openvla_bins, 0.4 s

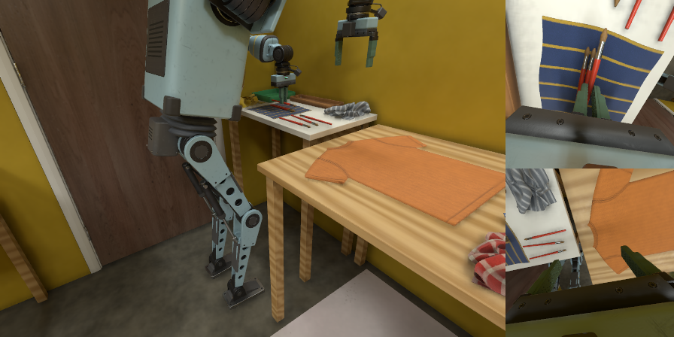R 321 -340 842, 6 89 44, 53 35 -77, 110. L 148 -326 1266, 6 90 44, -85 27 -44, 9. Base. Camera 1127, -6 -89 -44

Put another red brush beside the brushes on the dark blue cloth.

128 128 128 128 128 128 255 117 135 149 128 128 128 17 128 128 128
